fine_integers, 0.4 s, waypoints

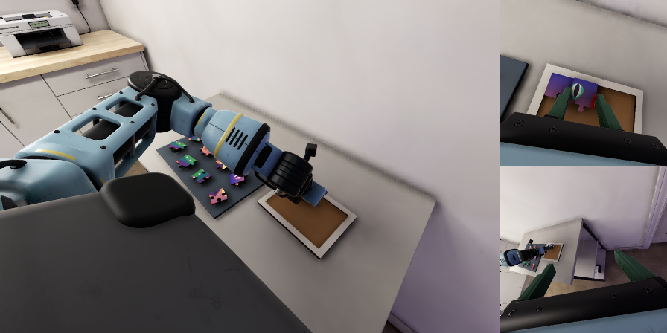R 360 -377 356, 62 46 -63, 31 -89 -34, 110. L 547 190 32, 59 -2 -81, -3 -100 1, 46. Base. Head 44 45. Camera 169 57 501, 51 49 -71, 70 -72 0
35981,-37690,35605,-24858,-2274,-10064,11000,54671,19045,3210,29713,-319,9605,4575,0,0,0,7687,7841

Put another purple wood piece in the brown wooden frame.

35972,-37690,35611,-24859,-2275,-10065,11000,54674,19058,2766,29713,-316,9600,3693,-9,12,0,7679,7839
